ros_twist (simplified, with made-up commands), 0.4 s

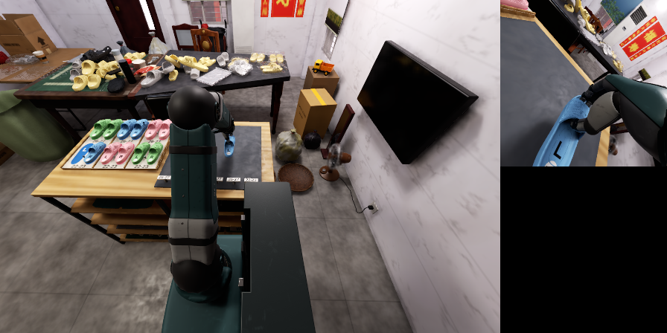R 51 -625 113, -6 -6 -100, 5 -100 6, 33, tips 15 22 124, 22 70 125, 4 70 126. Base. Head -90 50. Camera -60 96 746, 0 -64 -77, -100 0 0

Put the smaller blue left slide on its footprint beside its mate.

twist: {linear: {x: 0.000, y: 0.000, z: 0.000}, angular: {x: 0.00, y: 0.00, z: 0.00}}
gripper: {position: 0.018}
thumb: {thumb_x: 0.000, thumb_y: 0.000, thumb_z: 0.000}
index: {index_x: 0.000, index_y: 0.000, index_z: 0.000}
middle: {middle_x: 0.000, middle_y: 0.000, middle_z: 0.000}
cmd_vel: {linear: {x: 0.021, y: 0.000}, angular: {z: 0.000}}
head: {pan: 0.00, tilt: 0.00}
